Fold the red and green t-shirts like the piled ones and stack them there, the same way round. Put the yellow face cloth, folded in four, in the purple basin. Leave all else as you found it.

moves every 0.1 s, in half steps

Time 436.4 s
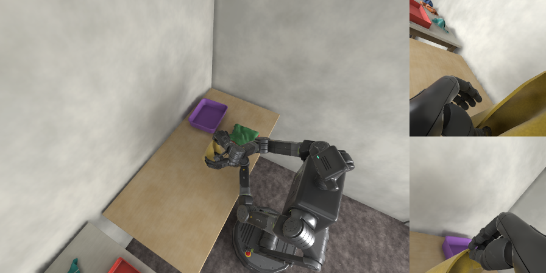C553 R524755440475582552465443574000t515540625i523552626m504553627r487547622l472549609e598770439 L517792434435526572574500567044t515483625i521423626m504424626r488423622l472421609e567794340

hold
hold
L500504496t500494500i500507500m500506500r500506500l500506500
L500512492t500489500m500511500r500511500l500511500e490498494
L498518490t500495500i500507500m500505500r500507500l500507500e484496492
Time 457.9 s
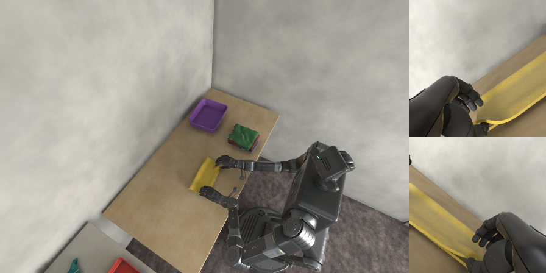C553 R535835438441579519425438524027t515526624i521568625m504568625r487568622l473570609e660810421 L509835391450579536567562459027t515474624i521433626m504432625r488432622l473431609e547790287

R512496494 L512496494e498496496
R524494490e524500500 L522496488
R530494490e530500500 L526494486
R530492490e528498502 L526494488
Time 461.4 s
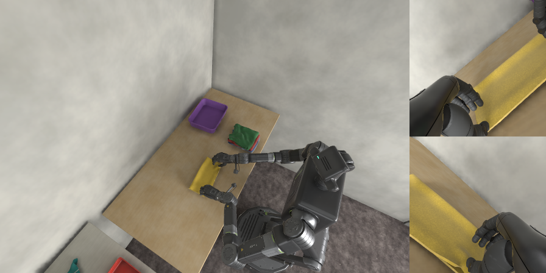C553 R530834441465593511412463528027t515526624i521567625m504568625r487568622l473570609e647803437 L511835390469593521577537448027t515474624i521433626m504432625r488432622l473431609e541783289

R498532502 L498522502
R500526500 L500516502
L500510500
L500506498t501501501
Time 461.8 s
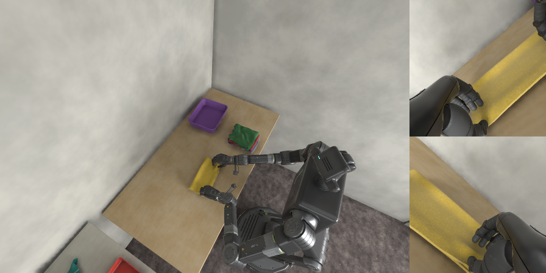C553 R530837440464593511412462528024t515529623i521567625m504568625r487568622l473570609e647804435 L511837390469593521577537448024t514471623i521433626m504432625r488432622l473431609e542785290

R500504500t501497501 L500502500t501502502
Rt501496501 Lt501503502
R502504502t501495502 Lt501504502
R502502500 Lt501505501
Rt501495502 L500504498
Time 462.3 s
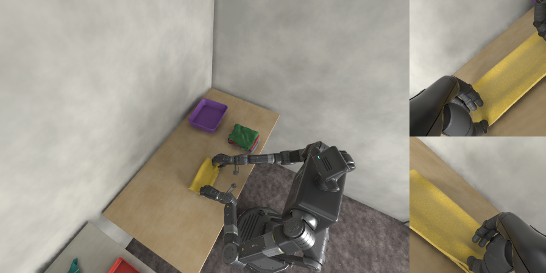C553 R530837440464593511412462528024t515529624i521567625m504568625r487568622l473570609e647804435 L511837390469593521577537448024t515472625i521433626m504432625r488432622l473431609e542785289

Rt501494501
Rt501493501 Lt501506501
hold
Rt501493501 L498504500t501506500
R502504502t501493501 L496502500
Rt501492501 L494502502t501506500
R504502502 L494502502
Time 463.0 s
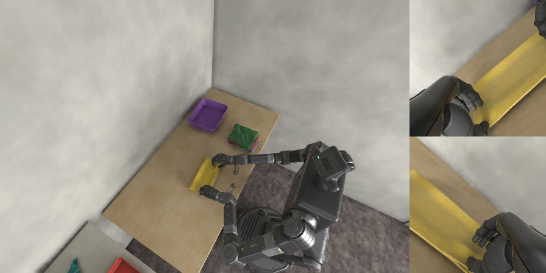C553 R530837441464593511412462528025t515528624i521567625m504568625r487568622l473570609e647804436 L510837390469593521577537448027t515475624i521433626m504432625r488432622l473431609e542785290

L494500502t501504501
L492500500
R502504502 L492500502t501502501
L492500502t500500501
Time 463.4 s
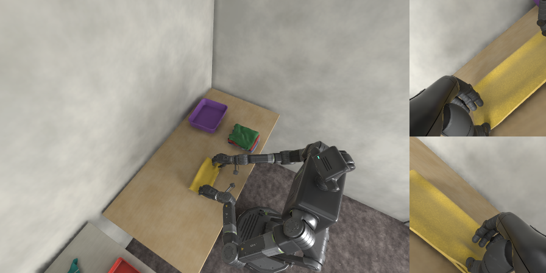C553 R530836441464593511412462528027t516526624i521567625m504568625r487568622l473570609e647804436 L509836391469593521577537448030t516477625i521433626m504432625r488432622l473431609e542784290

L492500502t500499500
R504502502 L492500500t499499500
Rt499494501 L494500500t499499500
Lt499499500
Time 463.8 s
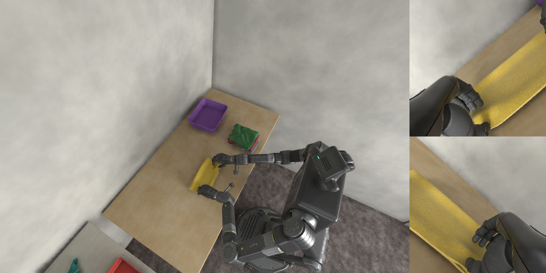C553 R530836441464593511412462528027t516526625i521567625m504568625r487568622l473570609e648803436 L508836391469593521577537448028t516476625i521433626m504432625r488432622l473431609e541784290

L500498500t499499500
Rt498495501 Lt499499500
hold
R504494502t498488500i500506500m500506500r500507500l500506500 L502488500t499502499i500497500m500497500r500497500l500497500
R506474502t498484499i500509500m500509500r500509500l500509500 L502466500t499503499
